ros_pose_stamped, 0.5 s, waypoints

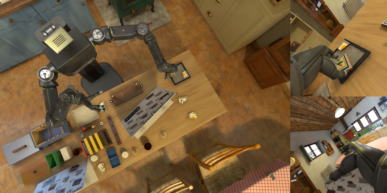R 489 -23 1331, 37 92 -11, 90 -33 29, 81, tips 13 -10 103, 18 89 104, 3 90 105, -11 90 102, -24 88 86. L 566 502 925, 0 -1 -100, -41 -91 0, 22, tips 14 -15 104, 14 -62 105, 5 -38 53, -9 -36 47, -18 -35 43. Base. Camera 740 57 2203, -13 11 -98, 65 76 0
right_pose: {position: {x: 0.4887, y: -0.0234, z: 1.3307}, orientation: {x: -0.549, y: -0.505, z: -0.601, w: 0.287}}
right_gripper: {position: 0.0806}
right_thumb: {thumb_x: 0.0125, thumb_y: -0.0104, thumb_z: 0.1033}
right_index: {index_x: 0.0177, index_y: 0.0890, index_z: 0.1043}
right_middle: {middle_x: 0.0033, middle_y: 0.0896, middle_z: 0.1053}
right_ring: {ring_x: -0.0105, ring_y: 0.0899, ring_z: 0.1022}
right_little: {little_x: -0.0236, little_y: 0.0879, little_z: 0.0857}
left_pose: {position: {x: 0.5661, y: 0.5022, z: 0.9245}, orientation: {x: 0.977, y: -0.212, z: 0.003, w: 0.003}}
left_gripper: {position: 0.0223}
left_thumb: {thumb_x: 0.0136, thumb_y: -0.0147, thumb_z: 0.1042}
left_index: {index_x: 0.0137, index_y: -0.0616, index_z: 0.1052}
left_middle: {middle_x: 0.0052, middle_y: -0.0377, middle_z: 0.0532}
left_ring: {ring_x: -0.0088, ring_y: -0.0357, ring_z: 0.0470}
left_little: {little_x: -0.0184, little_y: -0.0352, little_z: 0.0427}
base: {forward: 0.0000, left: 0.0000, turn_left: 0.000}

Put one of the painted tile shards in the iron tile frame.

right_pose: {position: {x: 0.4890, y: -0.0235, z: 1.3305}, orientation: {x: -0.549, y: -0.505, z: -0.601, w: 0.287}}
left_pose: {position: {x: 0.6231, y: 0.5175, z: 0.9052}, orientation: {x: 0.999, y: -0.037, z: 0.001, w: 0.001}}
left_gripper: {position: 0.0074}
left_thumb: {thumb_x: 0.0155, thumb_y: -0.0366, thumb_z: 0.0985}
left_index: {index_x: 0.0157, index_y: -0.0406, index_z: 0.0992}
left_middle: {middle_x: 0.0052, middle_y: -0.0372, middle_z: 0.0539}
left_ring: {ring_x: -0.0090, ring_y: -0.0359, ring_z: 0.0470}
left_little: {little_x: -0.0181, little_y: -0.0352, little_z: 0.0426}
